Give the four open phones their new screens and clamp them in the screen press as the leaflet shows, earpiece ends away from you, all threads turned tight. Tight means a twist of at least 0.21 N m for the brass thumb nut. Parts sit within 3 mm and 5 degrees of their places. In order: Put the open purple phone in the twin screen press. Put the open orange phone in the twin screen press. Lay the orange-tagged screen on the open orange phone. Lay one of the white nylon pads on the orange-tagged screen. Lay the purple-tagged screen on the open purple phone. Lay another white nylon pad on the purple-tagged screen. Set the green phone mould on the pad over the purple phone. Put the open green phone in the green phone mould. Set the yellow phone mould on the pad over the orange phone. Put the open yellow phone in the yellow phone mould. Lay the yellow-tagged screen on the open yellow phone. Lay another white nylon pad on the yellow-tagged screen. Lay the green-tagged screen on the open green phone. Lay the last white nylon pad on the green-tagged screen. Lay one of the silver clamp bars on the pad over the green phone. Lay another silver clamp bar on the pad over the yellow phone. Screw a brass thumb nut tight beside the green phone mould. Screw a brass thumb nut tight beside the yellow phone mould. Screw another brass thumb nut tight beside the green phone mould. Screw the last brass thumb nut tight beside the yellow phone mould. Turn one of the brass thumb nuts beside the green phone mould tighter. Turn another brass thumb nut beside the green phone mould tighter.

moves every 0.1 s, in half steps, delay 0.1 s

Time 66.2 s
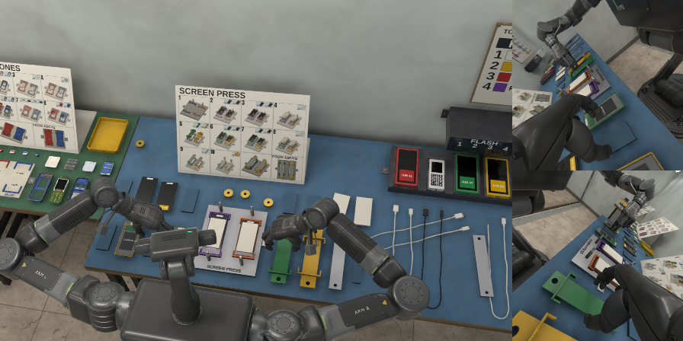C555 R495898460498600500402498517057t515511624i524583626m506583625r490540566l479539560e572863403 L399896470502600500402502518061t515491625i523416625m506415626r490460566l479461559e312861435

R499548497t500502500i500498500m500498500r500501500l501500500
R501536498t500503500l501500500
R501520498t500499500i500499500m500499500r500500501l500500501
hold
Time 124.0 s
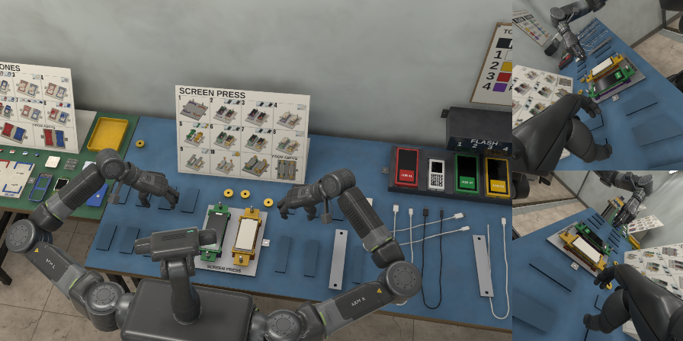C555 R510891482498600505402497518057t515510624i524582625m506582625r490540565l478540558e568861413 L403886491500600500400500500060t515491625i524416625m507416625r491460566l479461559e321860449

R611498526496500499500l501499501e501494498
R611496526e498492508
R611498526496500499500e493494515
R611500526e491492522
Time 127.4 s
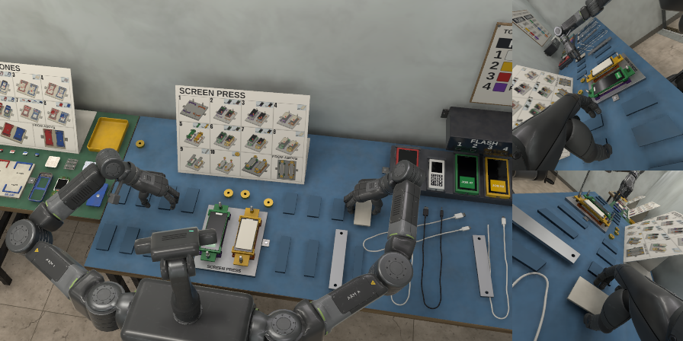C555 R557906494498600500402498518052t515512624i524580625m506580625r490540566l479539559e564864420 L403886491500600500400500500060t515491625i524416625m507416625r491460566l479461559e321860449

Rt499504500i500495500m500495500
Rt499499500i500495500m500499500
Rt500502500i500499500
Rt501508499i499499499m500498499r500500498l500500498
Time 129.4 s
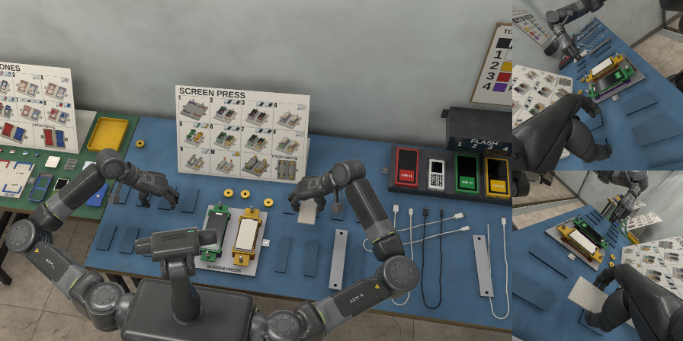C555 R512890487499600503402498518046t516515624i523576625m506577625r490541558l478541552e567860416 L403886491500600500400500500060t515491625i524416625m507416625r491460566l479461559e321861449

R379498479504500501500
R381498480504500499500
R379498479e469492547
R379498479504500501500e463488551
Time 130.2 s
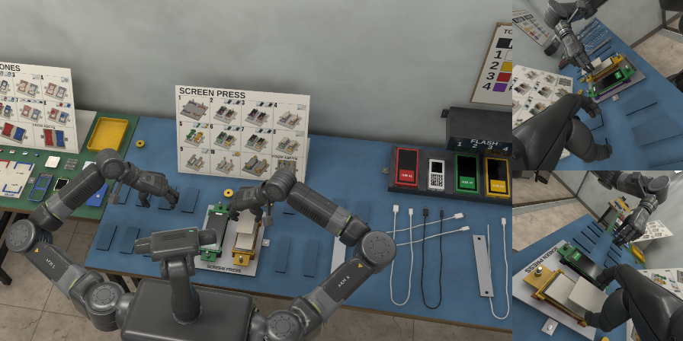C555 R466890480499600506402498517046t516515624i523576625m506577625r490541558l478541552e555858433 L403886491500600500400500500060t515491625i524416625m507416625r491460566l479461559e321861449

R385504479e432488558
R403514482
R433526487 L501498498
R467528492
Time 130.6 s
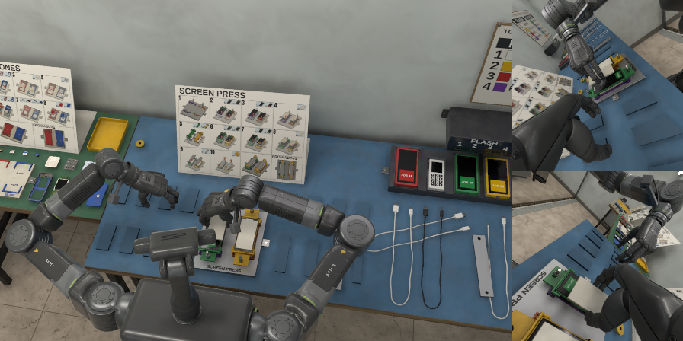C555 R445891477499600508402498517046t516515624i523576625m506577625r490541558l478541552e543856444 L403886491500600500400500500060t515491625i524416625m507416625r491460566l479461559e321860449

hold
hold
R503498499
R501498498
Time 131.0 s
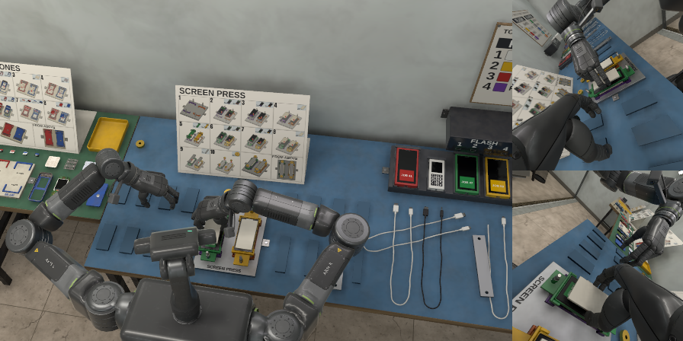C555 R442895476499600508402498517046t516515624i523576625m506577625r490541558l478541552e540858446 L403886491500600500400500500060t515491625i524416625m507416625r491460566l479461559e321860449

hold
hold
R503498497
R505498497
hold
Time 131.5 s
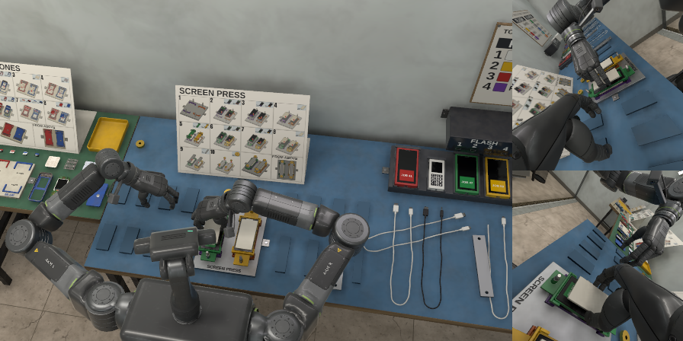C555 R442895476499600508402497517046t516515624i523576625m506577625r490541558l478541552e540858446 L403886491500600500400500500060t515491625i524416625m507416625r491460566l479461559e321860449

R503498499
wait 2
R503504497503498499500
R505510497
R505516497503498499500
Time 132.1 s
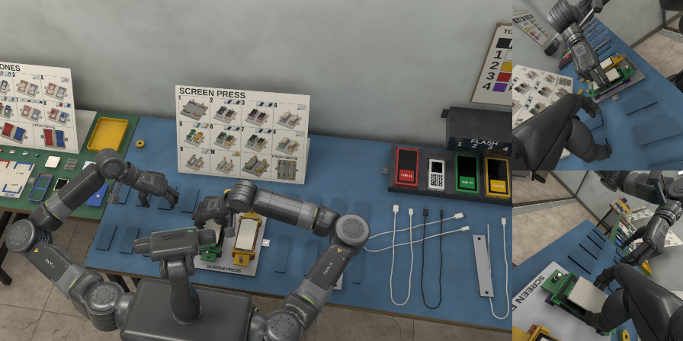C555 R443895476499600508402497517046t516515624i523576625m506577625r490541558l478541552e540859446 L403886491500600500400500500060t515491625i524416625m507416625r491460566l479461559e321860449

R504516499
R503510499
R501504498
hold
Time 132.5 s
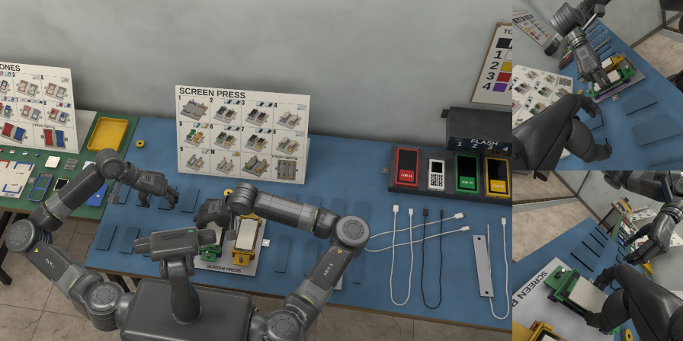C555 R443898476499600509401498516046t515515624i523576625m506577625r490541558l478541552e540860445 L403886491500600500400500500060t515491625i524416625m507416625r491460566l479461559e321860449

hold
Rt500504500i500498500m500498500
Rt501500500i500501500m500501500
Rt500499500
R501498496t500499500i500502500m500502500
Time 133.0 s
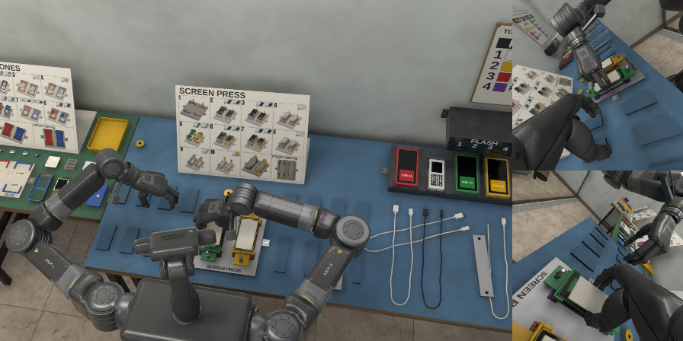C555 R443898476499600509401498516048t516514624i523577625m506577625r490541558l478541552e540860445 L403886491500600500400500500060t515491625i524416625m507416625r491460566l479461559e321860449

R501484496t500498500i500502500m500502500
R501468498t500497500i500503500m500503500
R501452498t500497500i500504500m500504500r500500501l500500501
R503448499r500500502
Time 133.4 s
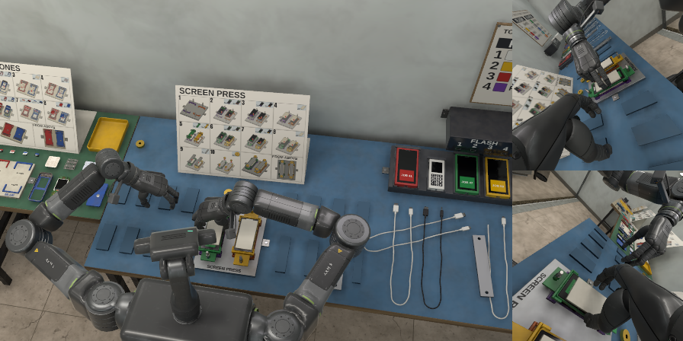C555 R443896476500600509401498516052t515512624i523579625m506579625r490541558l478541552e540859445 L403886491500600500400500500060t515491625i524416625m507416625r491460566l479461559e321861449

R503450499r500499506l501498505
R503458499
R501474496r500499504l500500503
Rr500500502l500500502
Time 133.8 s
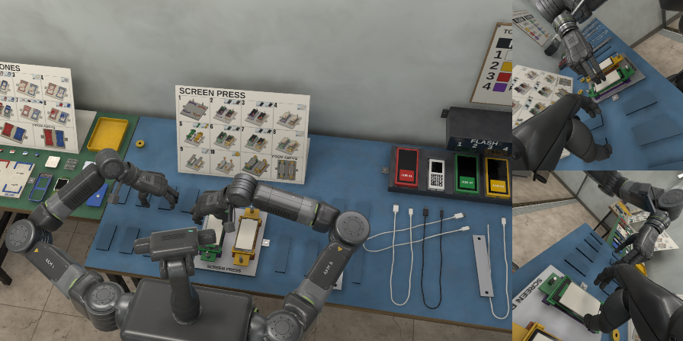C555 R443886476499600509401498516057t515510624i523582625m506582625r490540563l479539557e540855446 L403886491500600500400500500060t515491625i524416625m507416625r491460566l479461559e321860449

Rr500500502l500500502
hold
Rl500500501
Ri500502500
Rt499495501i498508502m499490497
Rt499487501i495513501m498470480
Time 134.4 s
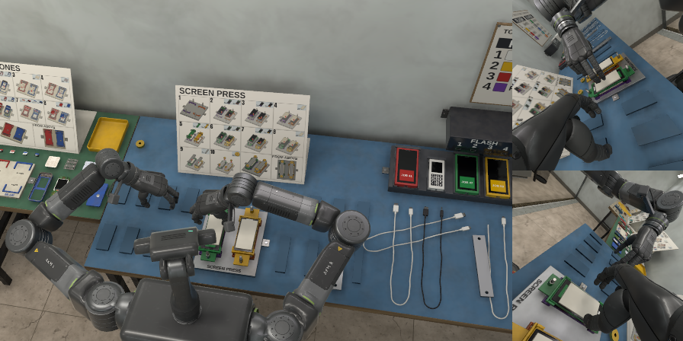C555 R443886476500600509401498516058t515510624i523583625m506582625r490540566l479539559e540854446 L403886491500600500400500500060t515491625i524416625m507416625r491460566l479461559e321860449

Rt500481499i494518499m499464461
Rt501483497i494514497m501475459
Rt501490498i496509498
Rm501497490
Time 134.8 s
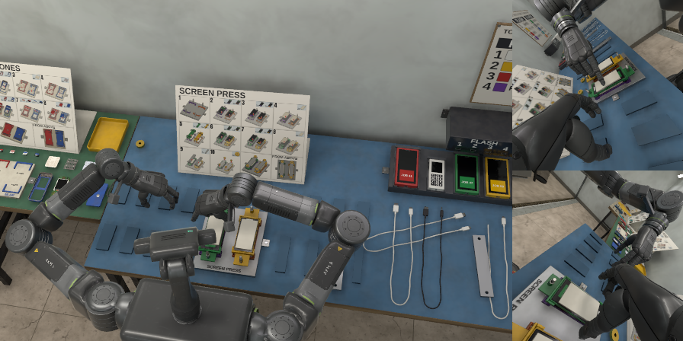C555 R443886476500600509401498516067t515492624i517603625m505545588r490540566l479539559e540854446 L403886491500600500400500500060t515491625i524416625m507416625r491460566l479461559e321860449

Rm500499494
hold
Rm500501497
hold
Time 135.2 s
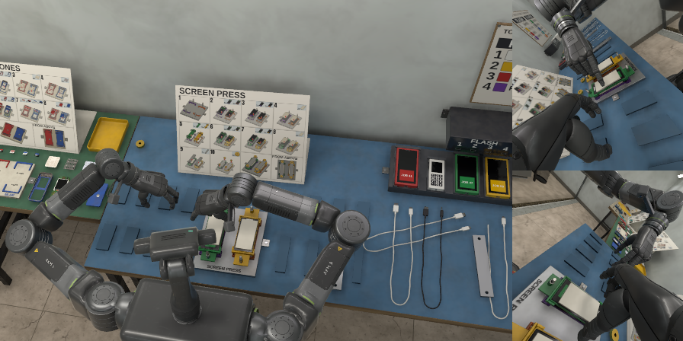C555 R443886476500600509401498516071t515488623i515605624m506543575r490540566l479539559e540854446 L403886491500600500400500500060t515491625i524416625m507416625r491460566l479461559e321860449

hold
R525498493t500507502i500491502e519496487
R550498488t500513502i500486502e541498471
R584496480500498500500t500515500i500484496
R602496475498498499500t500511498i500488492
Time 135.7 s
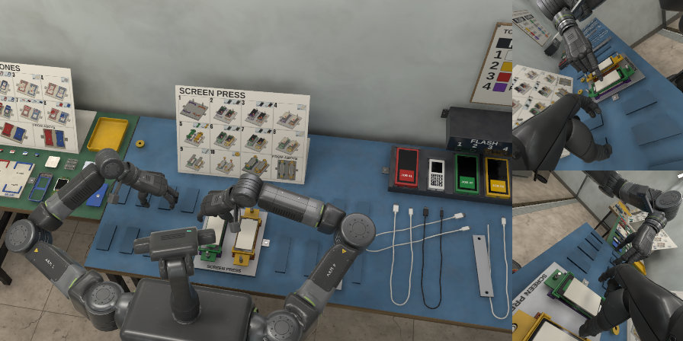C555 R449886475500600509401498516056t516497625i515594626m506544574r490540566l479539559e543854443 L403886491500600500400500500060t515491625i524416625m507416625r491460566l479461559e321861449

R615498473496498499500t499508493i500489485
R618500472496498499500t500509487i501490487
R618498472t500510485i500496493e572508411
R616498471497498501500t500504491i501497497e561506410
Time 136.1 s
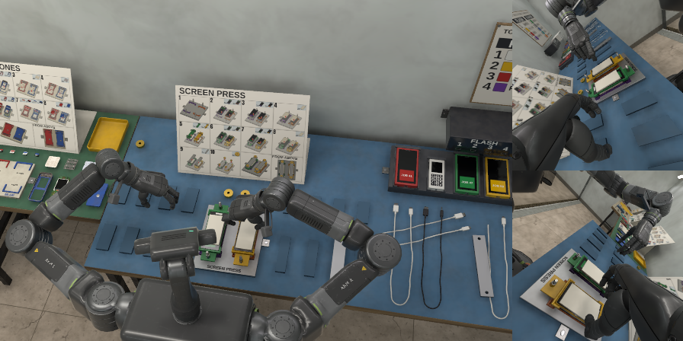C555 R467886471500600508401499515037t515509618i516579611m506544574r490540566l479539559e558857430 L403886491500600500400500500060t515491625i524416625m507416625r491460566l479461559e321860449

R618498472496496499500t500505494e556504408
R620498472t499501500i500499499m500500499e547504410
R620498472496498499500t500502498i500499499m500499500e541502408
R618498472496498499500t500500499i500498499m500499500e534502412
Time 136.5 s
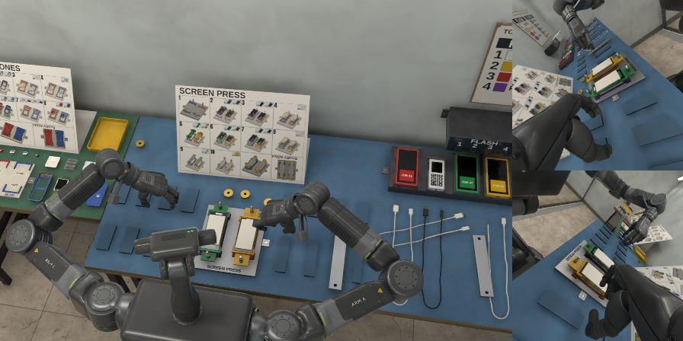C555 R493886465500600507401499513029t515516608i516576608m506544574r490540566l479539559e569858412 L403886491500600500400500500060t515491625i524416625m507416625r491460566l479461559e321860449

R618498472t501503499i501496499m500500498r500500498l500500499e526496418
R618498472496498499500t501501499i500501500m500501500r500500501l500500501
R617498474496498499500
R617498474i499502501
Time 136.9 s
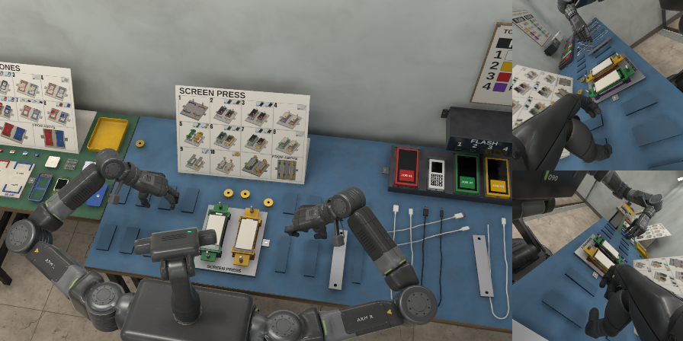C555 R512886461500600505401499512026t516518607i517574607m506543573r490540565l478539559e575857395 L403886491500600500400500500060t515491625i524416625m507416625r491460566l479461559e321860449

R618500472496498499500
R618498472
R616498471496496499500t499500500
R616498471
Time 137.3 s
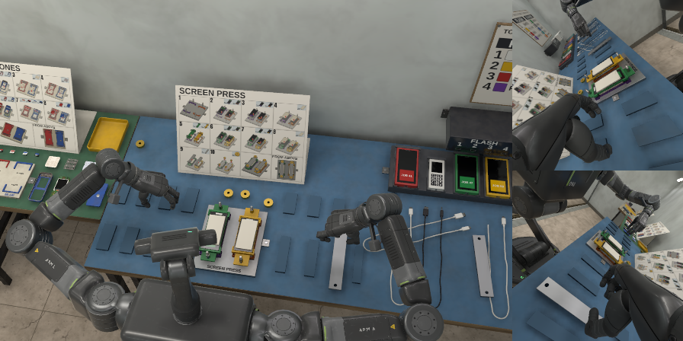C555 R535886456499600503401499511027t517518606i516576608m506544574r490540566l478539560e576857383 L403886491500600500400500500060t515491625i524416625m507416625r491460566l479461559e321860449

R615498473
R617496474497498497500
R618498472
R613498472496498499500
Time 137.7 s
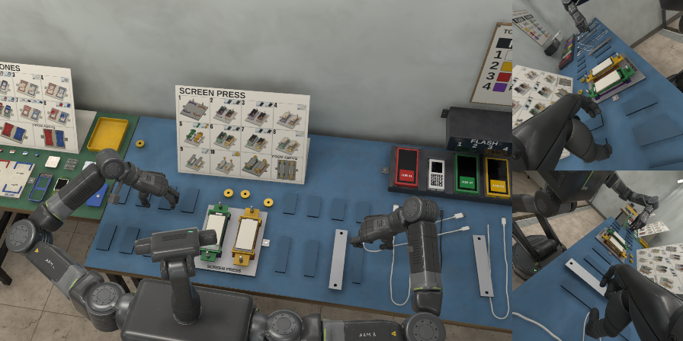C555 R560885450500600502400500509027t516518606i516576608m506544574r490540566l478539560e577856378 L403886491500600500400500500060t515491625i524416625m507416625r491460566l479461559e321860449

R613498474
R608498477
R590498480e500492519
R568498483e499490516
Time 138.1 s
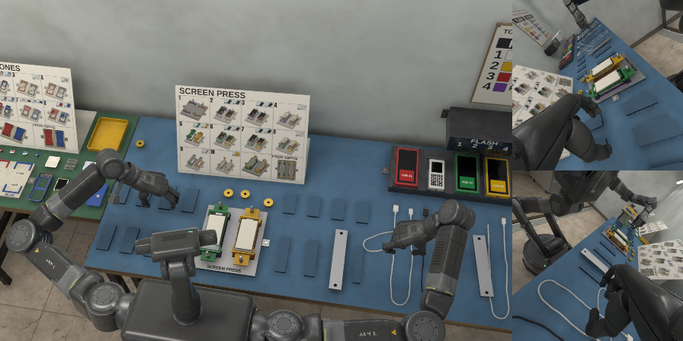C555 R581886445499600501400499509027t516518606i516576608m506544574r490540566l478539560e577857379 L403886491500600500400500500060t515491625i524416625m507416625r491460566l479461559e321860449

R535496490e500494513
R511498497
hold
R498498499
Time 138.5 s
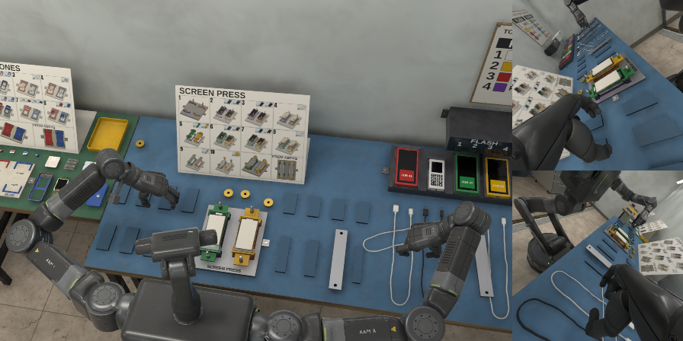C555 R588886443499600500400499508027t516518606i516576608m506544574r490540566l478539560e577856381 L403886491500600500400500500060t515491625i524416625m507416625r491460566l479461559e321860449

hold
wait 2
R496496501
hold
hold
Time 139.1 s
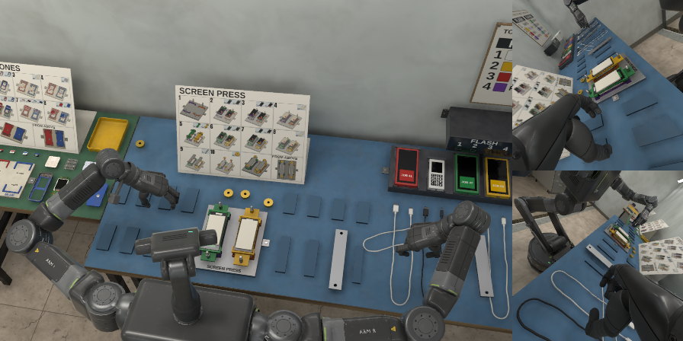C555 R588886444500600500400500508027t516518606i516576608m506544574r490540566l478539560e577856382 L403886491500600500400500500060t515491625i524416625m507416625r491460566l479461559e321860449

hold
hold
B502493500
B505482500
B508468501
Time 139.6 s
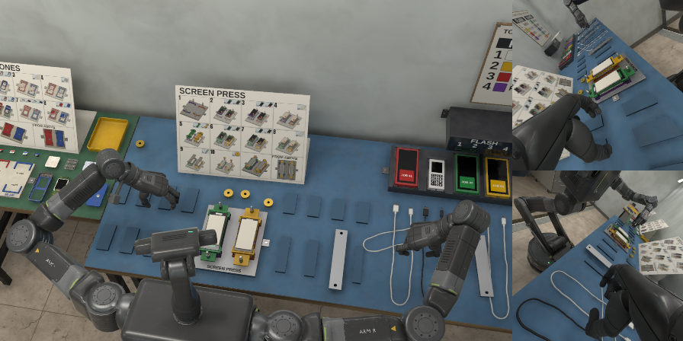C555 R588885444500600500400500508027t516518606i516576608m506544574r490540566l478539560e577856382 L404886491501600500400501500060t515491625i524416625m507416625r491460566l479461559e322860449

B510456501
B513447501
B514442501
B515440501
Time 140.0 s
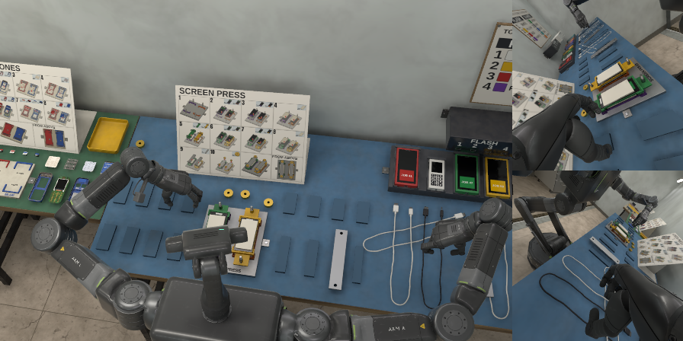C555 R605885445500600500400500508027t516518606i516576608m506544574r490540566l478539560e594856383 L421886492500600500400500500060t515491625i524416625m507416625r491460566l479461559e339860450

B514443501
B513447500
B511455501
B509465501
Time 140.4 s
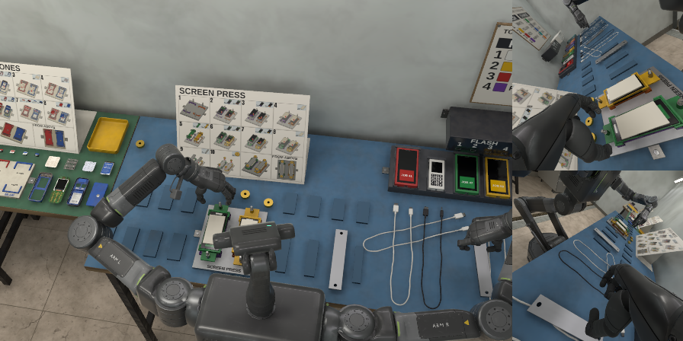C555 R632886447500600500400500508027t516518606i516576608m506544574r490540566l478539560e619856385 L448886494500600500400500500060t515491625i524416625m507416625r491460566l479461559e363860451

B506478500
hold
hold
hold
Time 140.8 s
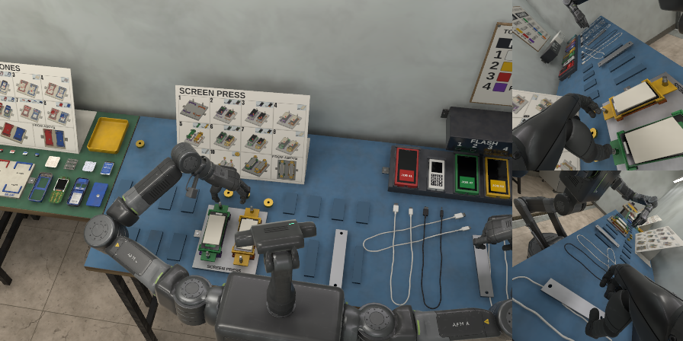C555 R640886448500600500400500508027t516518606i516576608m506544574r490540566l478539560e629855385 L456886495500600500400500500060t515491625i524416625m507416625r491460566l479461559e373860451

hold
hold
hold
hold
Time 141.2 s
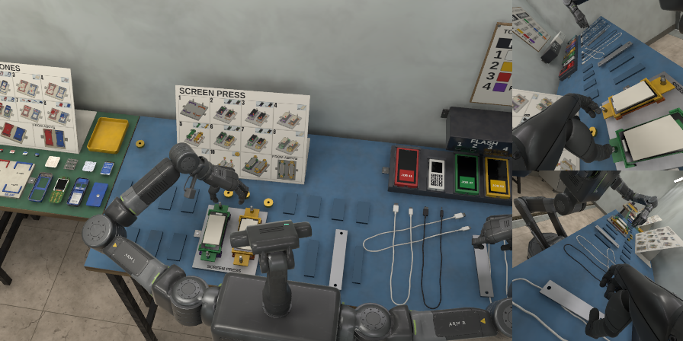C555 R640886448500600500400500508027t516518606i516576608m506544574r490540566l478539560e629856386 L455886494500600500400500500060t515491625i524416625m507416625r491460566l479461559e373860452

hold
R496500499
R497516497
R499536497
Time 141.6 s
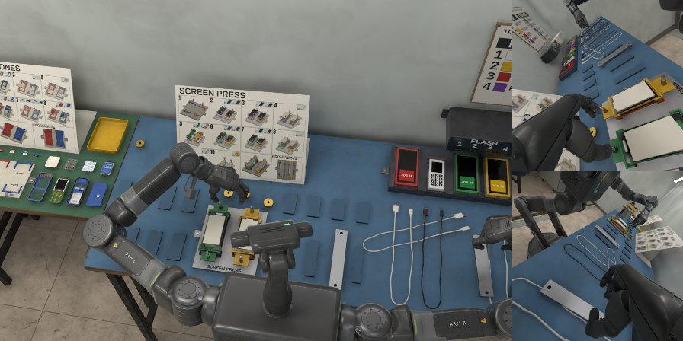C555 R640886448500600500400500508027t516518606i516576608m506544574r490540566l478539560e629856386 L455886494500600500400500500060t515491625i524416625m507416625r491460566l479461559e373860452

R499558497
R499570497
R497566497
R497550497
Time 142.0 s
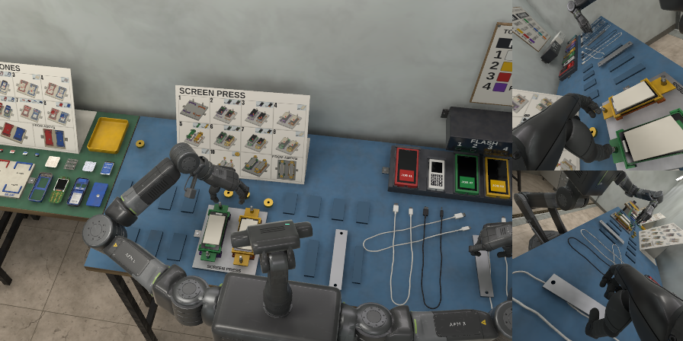C555 R640896448500600500400500508027t516518606i516576608m506544574r490540566l478539560e629857384 L455886494500600500400500500060t515491625i524416625m507416625r491460566l479461559e373860452

R499528497
hold
R498498499
hold
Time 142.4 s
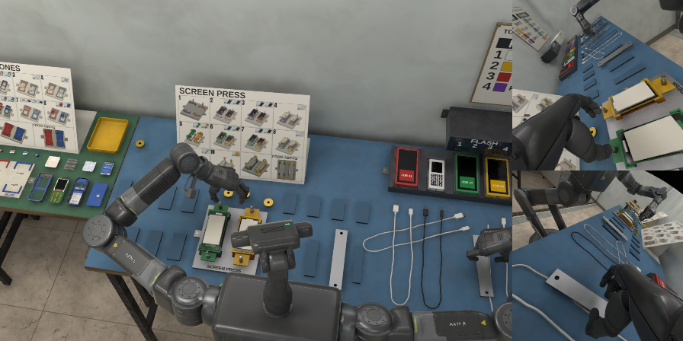C555 R640903447500600500400500508027t516518606i516576608m506544574r490540566l478539560e629858383 L455886494500600500400500500060t515491625i524416625m507416625r491460566l479461559e373860452

hold
hold
R496522499
R494546500
R494554500
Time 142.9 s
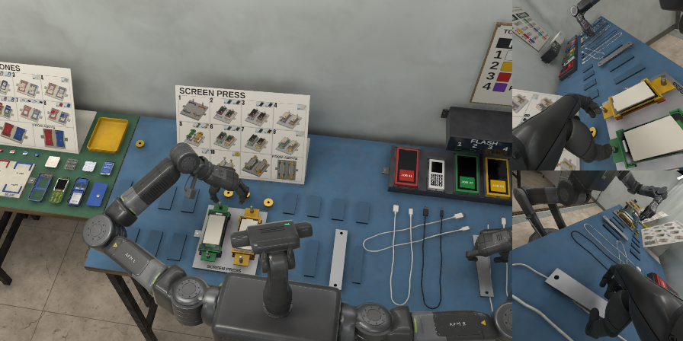C555 R640905448500600500400500508027t516518606i516576608m506544574r490540566l478539560e629858383 L455886494500600500400500500060t515491625i524416625m507416625r491460566l479461559e373860452

R496538499
R498518499
R499506497
hold
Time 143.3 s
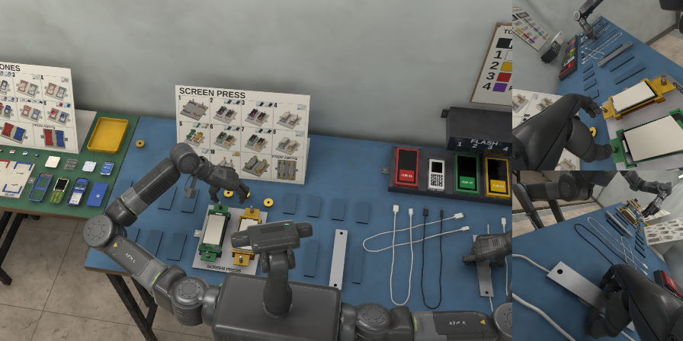C555 R639912448500600500400500508027t516518606i516576607m506544574r490540566l478539560e629860383 L455886494500600500400500500060t515491625i524416625m507416625r491460566l479461559e373860452

hold
Rt500502500i500498500
Rt501504500i501495500
Rt501504500
Rt500499500
Ri500496501
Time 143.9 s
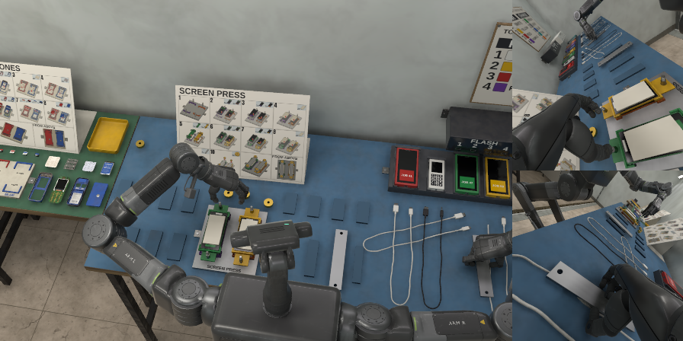C555 R639912448500600501400500508024t516520606i517573607m506544574r490540566l478539560e629860383 L455886494500600500400500500060t515491625i524416625m507416625r491460566l479461559e373860452

Ri500496501
Ri500496501
Ri500495500
hold
Ri500498500
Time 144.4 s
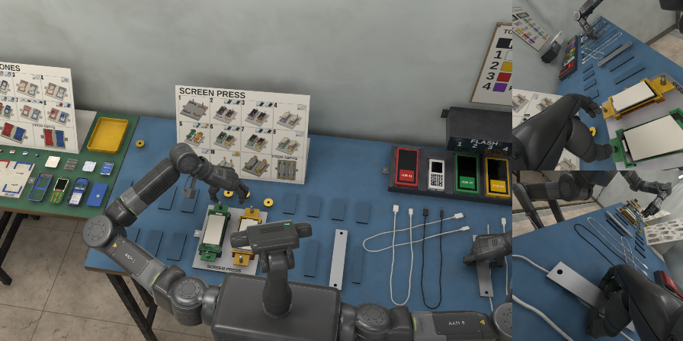C555 R639912448500600500400500508023t516518606i517568607m506544574r490540566l478539560e629860383 L455886494500600500400500500060t515491625i524416625m507416625r491460566l479461559e373860452

Rt500502500m500500499r500500499l501500499
Rt501505500i501496499m500500497r500500497l501500497
hold
R501496498i501495498m500500497r500500497l500500497
R501492498t500504499i500494499m500500497r500500497l500500498
R499486497m500500497l500500498
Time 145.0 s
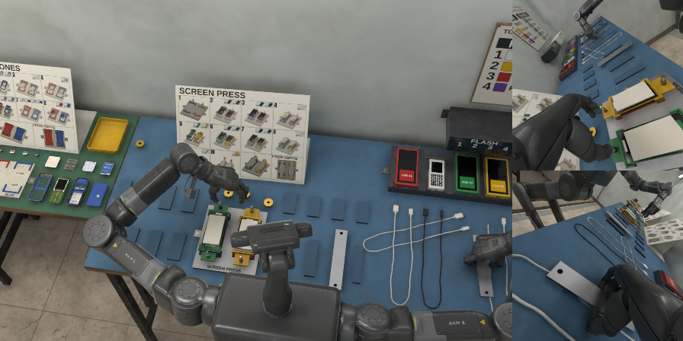C555 R639912448500600500400500508020t516521607i518568607m506544571r491540563l479539557e629860383 L455886494500600500400500500060t515491625i524416625m507416625r491460566l479461559e373860452

R499480497i501494498m500500497r500500497l501501498
R498474499
R498470499m500500497r499500497l500501498
R498466499
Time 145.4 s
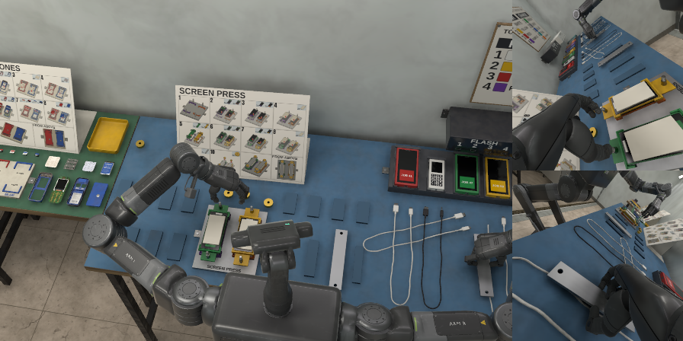C555 R639910448500600500400500508019t517522607i517568608m506544567r491540560l479540554e629859382 L455886494500600500400500500060t515491625i524416625m507416625r491460566l479461559e373860452

R498466499m500500497r500501498l500500498
R498474499
Rm500501498r500501499l500501498
hold
